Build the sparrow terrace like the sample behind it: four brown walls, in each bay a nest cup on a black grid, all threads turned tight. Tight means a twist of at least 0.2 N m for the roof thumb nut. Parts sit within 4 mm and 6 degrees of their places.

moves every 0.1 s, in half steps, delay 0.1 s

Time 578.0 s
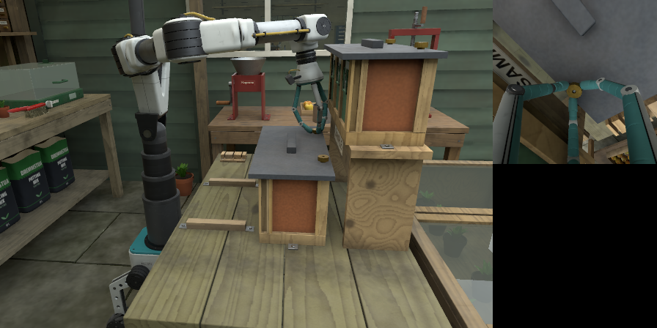C521 R551576515517598494482509598023t500481699i516507698m483506699e461507474

Rt500498500i501501500m498500500
Rt500498500i501501500
Rt500499500i501501500
R497498503500492500500t500501500
R496494502500476500500i500502501e491500493
R494494501500462500500
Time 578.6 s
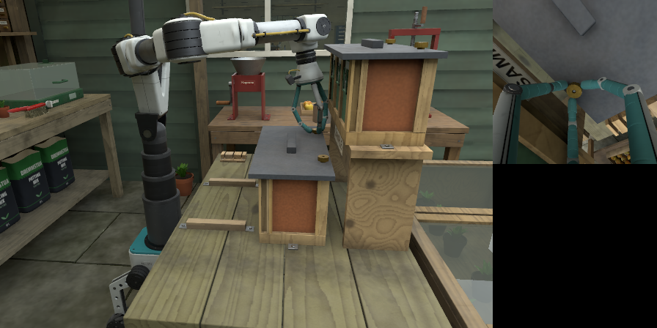C521 R551576515518598494480509598027t500480698i516508698m481506698e461507474

R496494500500452500500
R496496500500446500500i500499500
R498496501500446500500
R500498500500452500500
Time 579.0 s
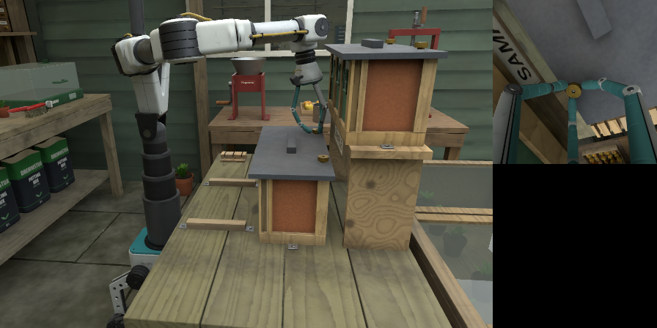C521 R550576515518598499456509590027t500480698i517510699m481506698e459507473

R500500500500468500500t500501499
R501500502500482500500
R499500503t500501499
hold
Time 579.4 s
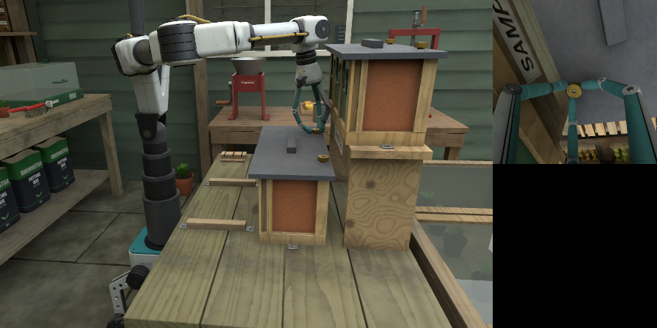C521 R551576515518598502441509580027t500480698i516509698m481506698e458508472

Rt500501500
Rt500496502i498499501m504503501
Rt500495502
Ri497499501m504501501
Ri501501500m504499500
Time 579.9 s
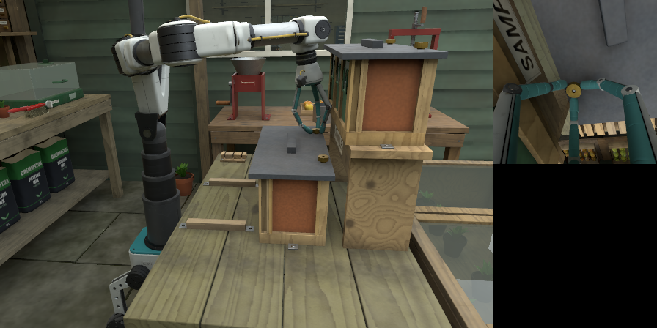C521 R550576515518598502441509580027t500477699i515508699m484509699e458509472

Rt500504499i496498499m505498498
Rt500517495i481489493m520489492
Rt500528490i466481484m533481483
Rt500529488i461479479m539478479
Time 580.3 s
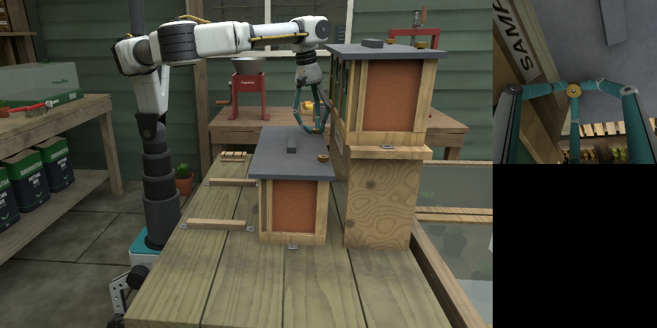C521 R550576515518598502441509580020t500482698i514507698m487507699e459509472

R499498503499502498500m538478479
R499498503499506498500
R499498503499510498500t500526490
R499498503500512500500
R499498503500514500500
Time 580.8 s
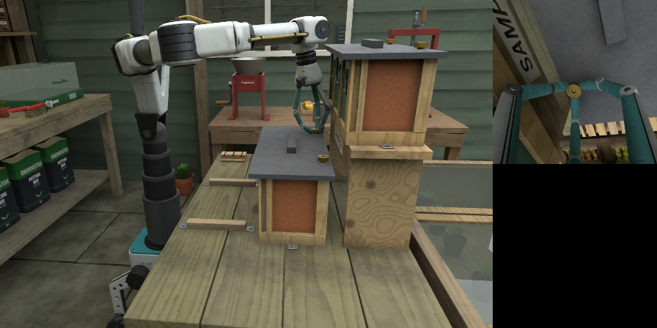C521 R550576515518598502443509582019t500482697i514506698m488508699e458509472

R499498503500514500500
R499498503499514498500
R499498503499514498500i460482480m536476479
R499498503499514498500
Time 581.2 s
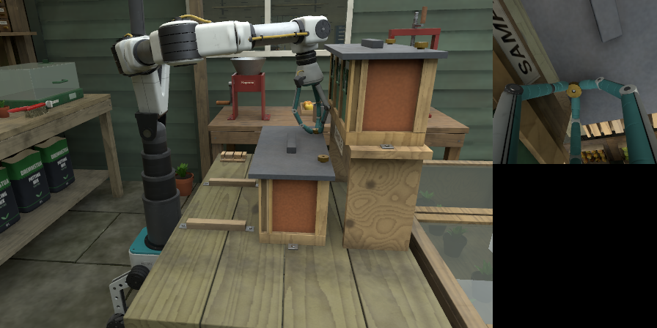C521 R551576515518598500449509586019t500482697i514505698m489509698e459508472

R498498501500516500500
R498498501500516500500
R496498502500516500500i459484480m534474480
R496498502499514498500
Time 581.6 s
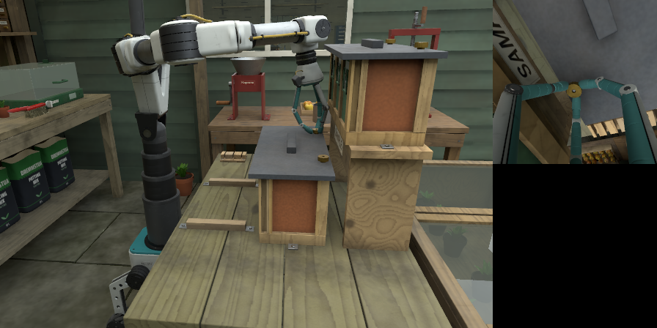C521 R551576515518598499456509589019t500482697i515505698m489510698e459508473

R497498503499514498500i458486480
R499498503499514498500m534472479
R499496503499514498500
R499498503500514500500i458488480m533471479
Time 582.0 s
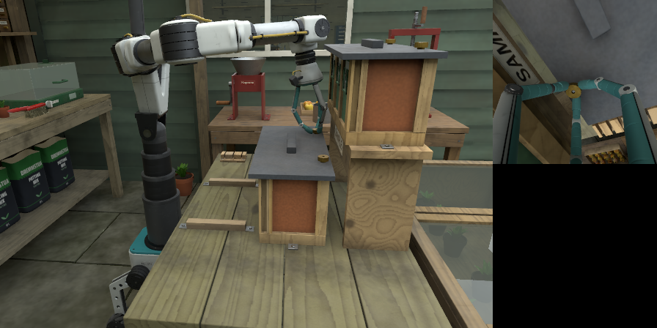C521 R550576515518598498463509592019t500482697i514504698m489510698e459508473

R499498503500514500500
R502498504500514500500e502494504
R502496504497514499500i458490480m533469479
R502496504497516499500
